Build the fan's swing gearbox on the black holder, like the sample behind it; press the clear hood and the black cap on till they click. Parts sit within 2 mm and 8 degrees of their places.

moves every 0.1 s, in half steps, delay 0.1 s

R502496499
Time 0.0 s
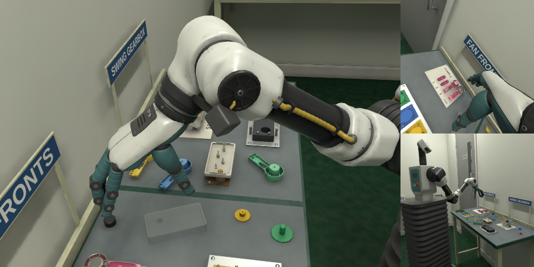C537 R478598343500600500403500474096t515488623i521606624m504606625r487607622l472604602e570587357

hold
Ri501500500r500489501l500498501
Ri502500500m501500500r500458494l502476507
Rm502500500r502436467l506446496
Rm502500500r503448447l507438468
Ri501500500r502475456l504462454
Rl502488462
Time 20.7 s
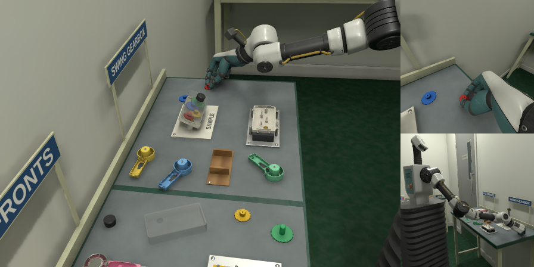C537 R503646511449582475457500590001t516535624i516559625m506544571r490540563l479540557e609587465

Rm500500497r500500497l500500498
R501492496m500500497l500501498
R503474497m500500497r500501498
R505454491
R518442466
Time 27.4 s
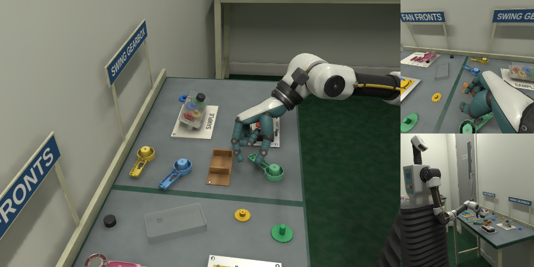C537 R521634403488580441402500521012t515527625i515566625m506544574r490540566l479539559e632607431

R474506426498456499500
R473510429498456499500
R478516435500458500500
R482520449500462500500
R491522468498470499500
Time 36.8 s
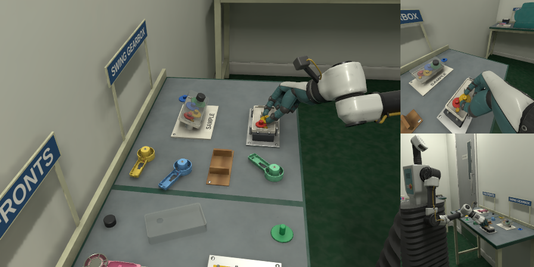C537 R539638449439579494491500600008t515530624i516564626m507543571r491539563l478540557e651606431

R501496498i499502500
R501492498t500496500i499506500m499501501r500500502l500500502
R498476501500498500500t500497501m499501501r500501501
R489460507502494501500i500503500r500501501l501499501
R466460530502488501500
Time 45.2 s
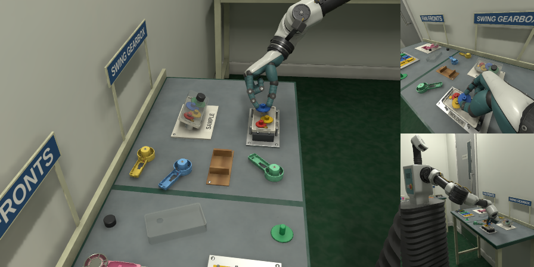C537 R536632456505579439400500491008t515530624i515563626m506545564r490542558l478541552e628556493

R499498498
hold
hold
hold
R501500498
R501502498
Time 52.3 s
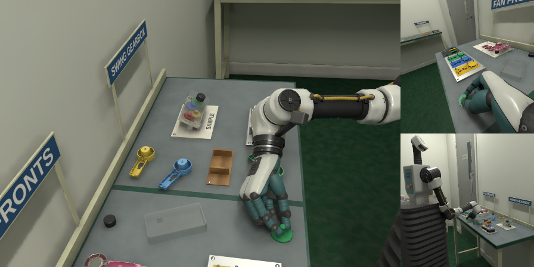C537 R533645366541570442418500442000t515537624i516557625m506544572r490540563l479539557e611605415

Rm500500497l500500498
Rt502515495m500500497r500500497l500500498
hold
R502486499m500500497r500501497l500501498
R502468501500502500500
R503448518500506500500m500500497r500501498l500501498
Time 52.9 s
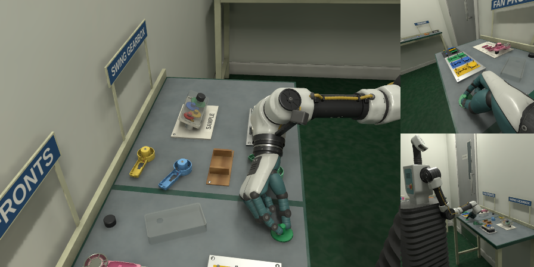C537 R533643366541570442418500443000t515537624i516557625m506544567r490540559l479540553e612605415

R507440548500512500500
R510444580500516500500m500500497r500501499
R510456601500518500500
R511468612500516500500
R510478614500516500500m500501499r499501499l500501499
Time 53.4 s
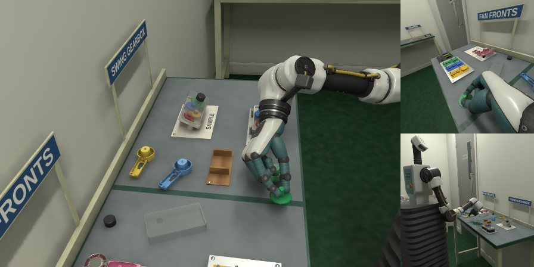C537 R534632382534571438412500452000t515537624i516557625m506544563r490542557l478541552e617605429

R512482614500516500500
R511486616500516500500
R511488616500518500500
R510488615500518500500
R510488614500516500500
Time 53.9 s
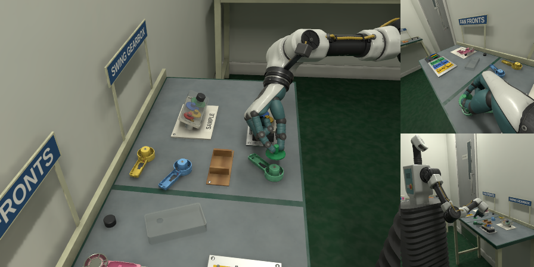C537 R536629410525571434406500465000t515537624i516557625m506545563r490542556l478542551e625594462

R509490617500516500500
R510492614500516500500
R509492611500516500500
R509492603500516500500
R508494598500514500500
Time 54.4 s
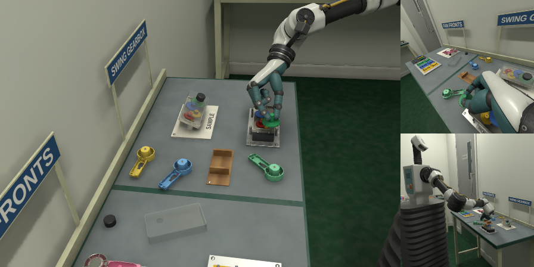C537 R538627435517571432403500476000t515537624i516557625m506545563r490542556l478542551e628568487

R510496593501514498500
R508496592498514499500
R507502575498514499500
R504512551500510500500
R504514522500506500500
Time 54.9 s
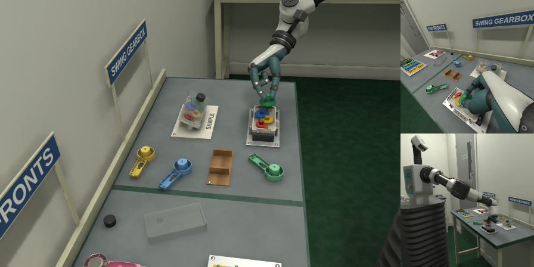C537 R539628459508571430401500489000t515537624i516557625m506545562r490542556l478542551e625549495

R503508505
hold
hold
hold
R501498498
R501502496
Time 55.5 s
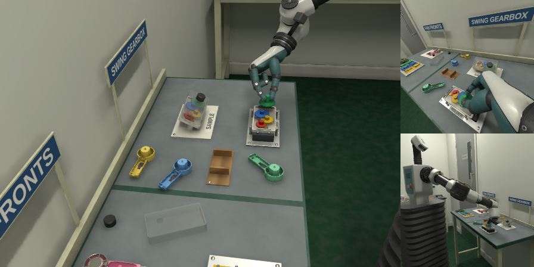C537 R540630461507571430400500491000t515537624i516557625m506545562r490542556l478542551e626550495

R501508496
R501514496
R501514498
R501512498
R501510498
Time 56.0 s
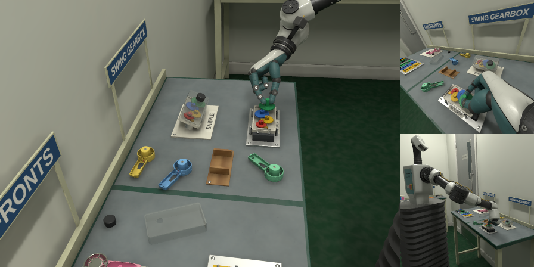C537 R540633461507571430400500491000t515537624i516557625m506545562r490542556l478542551e627555493

R501506498
R501502498
hold
hold
Rt501508498i501493498
Rt500499500i500499500
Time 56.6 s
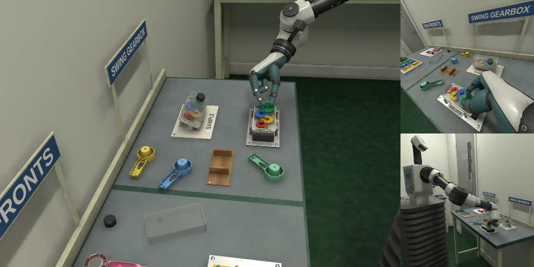C537 R540634461507571430400500491000t515537624i516557625m506545563r490542556l478542551e627557492

Rt500498500i500502500
Rt500496500i500504500
Rt500496500
hold
Rt500497500m500499504r500500503l500499503
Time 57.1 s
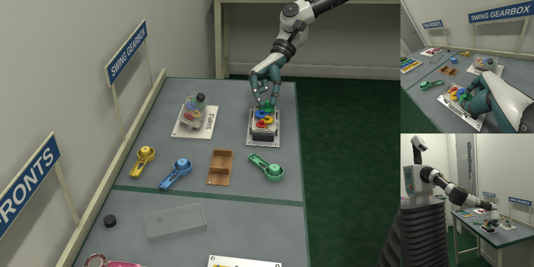C537 R540634461507571430400500491005t515533625i516562625m506545563r490542556l478542551e627557492

Rr500499504
Rm500499508r500497504l501498506
Rm500500505r500499505l500499503
R499492498t500489500i499511500m500500503l500500503
R499484498t500477500i499523500m500500502r500500504l500500502
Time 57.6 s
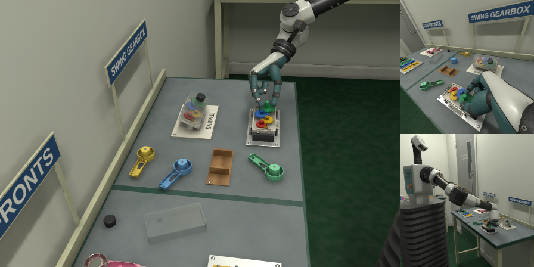C537 R540634461507571430400500491007t515530625i516563626m506544570r490540562l478540556e627557492

R501476498t500475500i499525500m500500502
R501472498m500500502r500500502
R501474498502496499500m500500503l501500501
R497476495504490499500r500500501
R495478494506484500500
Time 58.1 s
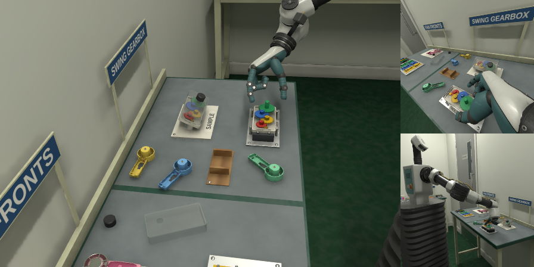C537 R540630461508571430401501489047t515504625i515589626m506544573r490540565l478540558e626551494

R492480491506482502500l500499501
R488484490508480502500
R486488490508480502500
R486488490508480502500
R486488490508482502500
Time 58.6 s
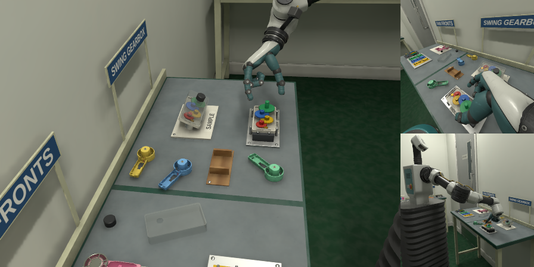C537 R538626460517575436403500474047t515504625i515589626m506544574r490540566l478539559e624554493

R488490490508482502500
R488492490506484502500
R490492491506486502500
R492492491506488502500
R494492492504490501500
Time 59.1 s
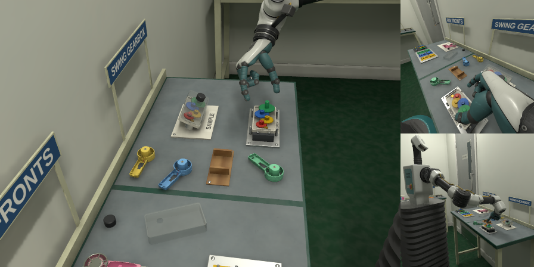C537 R535625458524579443408501461047t515504625i515589626m506544574r490540566l478539559e621562489

R497494495502492501500
R499496498502494501500
R501498498
hold
hold
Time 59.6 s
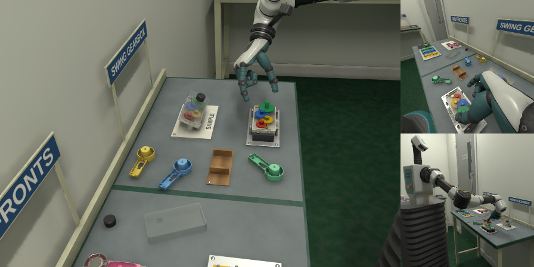C537 R534625458527580446410501456047t515504625i515589626m506544574r490540566l478539559e619564487

hold
B500498506
B501495517
B503492531
B504489543
B505486554
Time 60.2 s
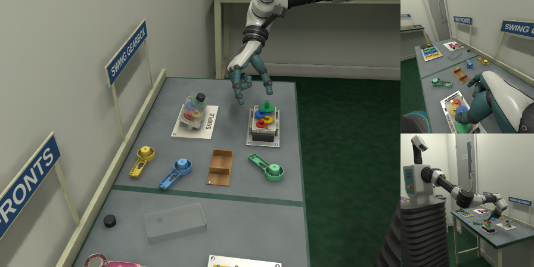C537 R529624453530580448413501451047t515504625i515589626m506544574r490540566l478539559e613564487

B506483562
B507481570
B507479576
B507479580
B508479580
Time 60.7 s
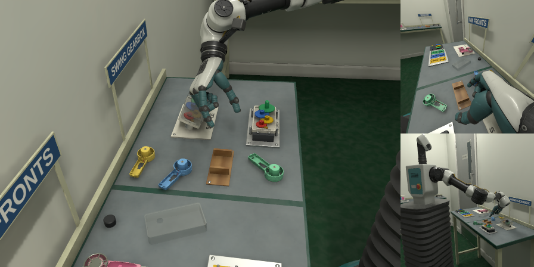C537 R507625430542580456427501432047t515504625i515589626m506544574r490540566l478539559e582565484

B508479580
B508479578
B507481572
B506483565
B505485556
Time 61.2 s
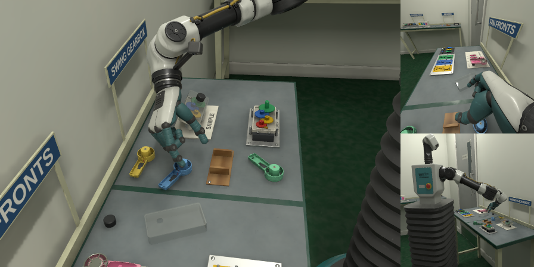C537 R490625399552580470449501414047t515504625i515589626m506544574r490540566l478539559e548564471

B504488545
B503491533
B501495521
hold
hold
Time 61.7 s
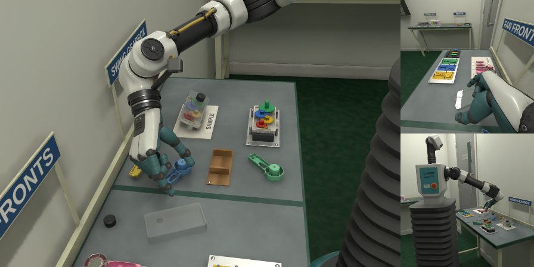C537 R485625382556580477460501408047t515504625i515589626m506544574r490540566l478539559e531564460

hold
hold
hold
hold
hold
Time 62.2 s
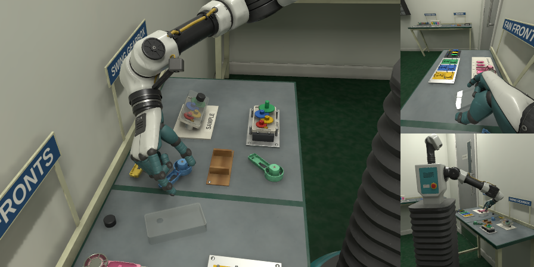C537 R486625383555580476460501408047t515504625i515589626m506544574r490540566l478539559e531564460

hold
R503496497
R499492489501494502500
R496490478502490507500
R493490469506484516500
R496496465508480523500
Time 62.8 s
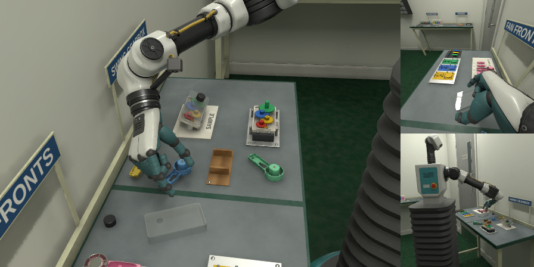C537 R485624381555581478463501407047t515504625i515589626m506544574r490540566l478539559e531566458

R498500466509478528500
R498502472509478532500
R499506477509478534500
R501510482507478531500
R503518484503474526500
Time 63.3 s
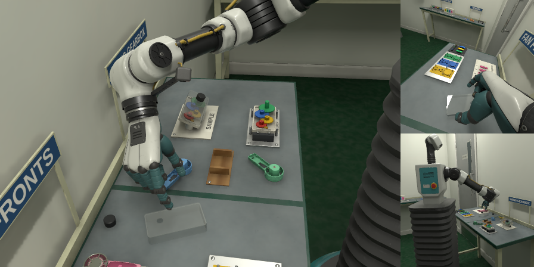C537 R483625375537592493479501402047t515504625i515589626m506544574r490540566l478539559e531574451

R500522485501470519500
R498528491501466504500
R496530493501466490500
R497530495501468482500
R500530494501470482500
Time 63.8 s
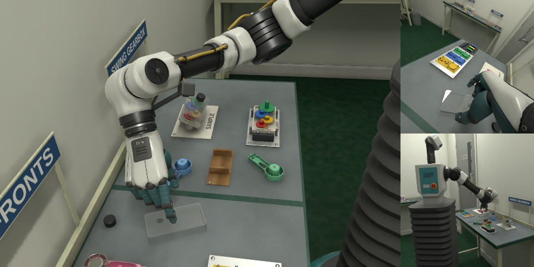C537 R482632372529596502504501400047t515504625i515589626m506544574r490540566l478539559e532581438

R501526496501472488500
R503520497502478494500
R504510499500486500500
hold
hold
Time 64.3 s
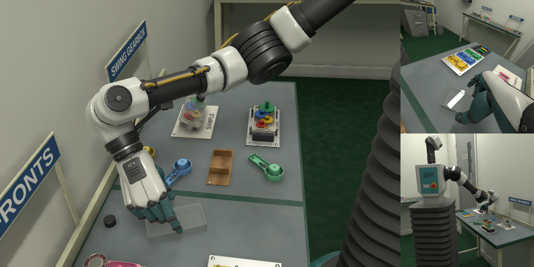C537 R482638371537593509524500403047t515504625i515589626m506544574r490540566l478539559e528580420

hold
hold
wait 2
R504496501
hold
hold
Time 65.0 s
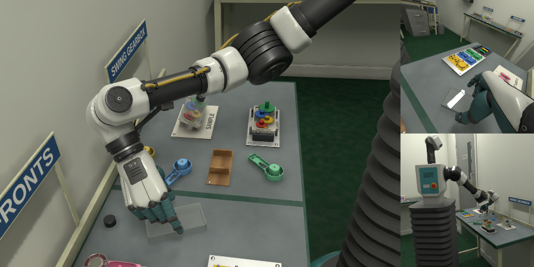C537 R482638372536593509524500403047t515504625i515589626m506544574r490540566l478539559e528581420

hold
R502504501
R501514502
R500522500
R502524501
R502518499
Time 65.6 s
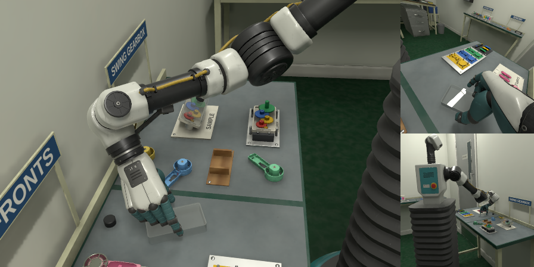C537 R482641372536593509524500403047t515504625i515589626m506544574r490540566l478539559e528580419

R504514501
hold
hold
hold
Rt500511500i501490500
hold
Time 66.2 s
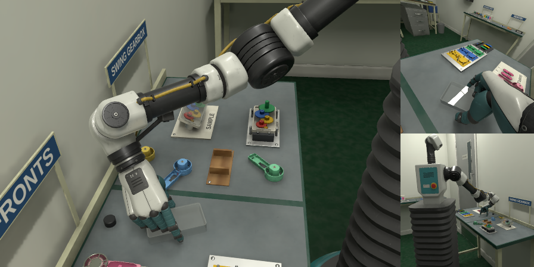C537 R482644372536593509524500403047t515504625i515589626m506544574r490540566l478539559e528580416

Rt500510500i500491500
Rt500501500i500498500
Rt500506499i500493499m500500497r500501498l501500498
Rt501512499i501487499r500500497
Rt501513499i501488499m500500497l501501497
Rt501516498i501485498m500500497r500500497
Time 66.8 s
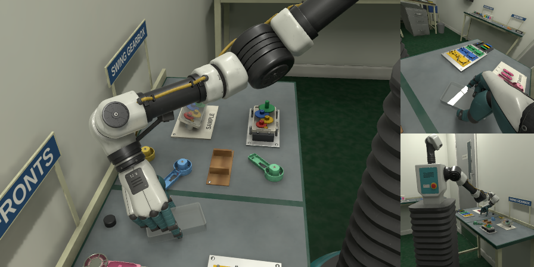C537 R482644372536593509524500403036t515511624i515581625m506544572r490540564l479539558e528580416

Rm500500497r500500497l501500498
Rm500500497l500500498
Rm500500497r500500497l500500498
R502494499500502500500
R502480501m500500497r500501497l500501498
R504464501500506500500
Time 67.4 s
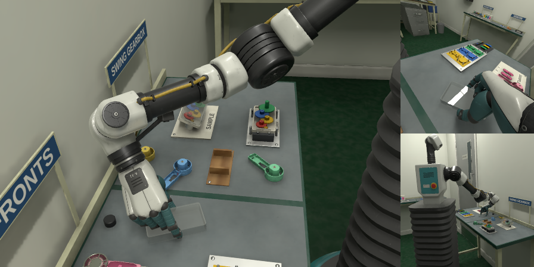C537 R482644372536593509524500403035t515512624i515581625m506544567r490540559l479540554e528580416

R500448508502516501500m500500497r500501498l500501498
R499442512500526500500
R493438523500534500500
R491438529498538499500m500501499r500501499l500501499
R490442535500540500500
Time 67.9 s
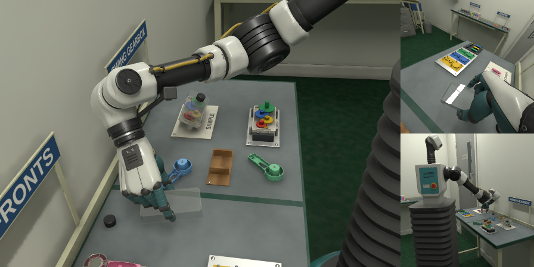C537 R480632375537593503506501400035t515512624i515581625m507544563r490541557l478541552e529580430

R487446536500540500500
R487450536500538500500r499501499
R488454534498534499500
R493464525498526499500
R495478515500518500500
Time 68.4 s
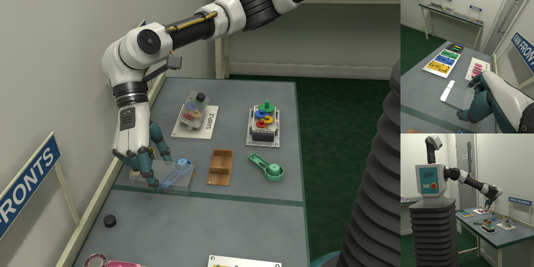C537 R477621383536593491475500403036t515512624i515581625m506545563r490543556l478542551e529567454

R498488506500510500500
hold
hold
R502498499
hold
hold
